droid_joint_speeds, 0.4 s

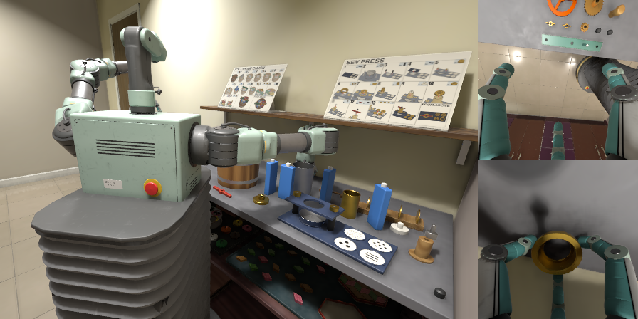R joints 91 64 -96 70 -118 77 119, 593 -556 830, 35 -9 -93, 65 74 17, 71, tips 0 -46 146, 36 21 146, -36 21 146. L joints 129 32 -116 63 -105 126 -108, 560 291 1095, 0 0 -100, 0 -100 0, 142, tips 0 82 147, 71 -41 147, -71 -41 147. Torso joints 249. Base. Camera -539 -323 1213, 95 10 -28, 11 -99 4

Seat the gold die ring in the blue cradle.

[-0.11, 0.23, 0.04, 0.44, -0.35, -0.70, 0.63, 0.61, 0.000, 0.000, 0.000, 0.000, 0.000, 0.000, 0.000, 0.000, 0.000, 0.00, 0.00, 0.00, -0.01, 0.00, 0.00, -0.01, 0.00, 0.000, 0.000, 0.000, 0.000, 0.000, 0.000, 0.000, 0.000, 0.000, -0.002, 0.000, 0.000, 0.000]
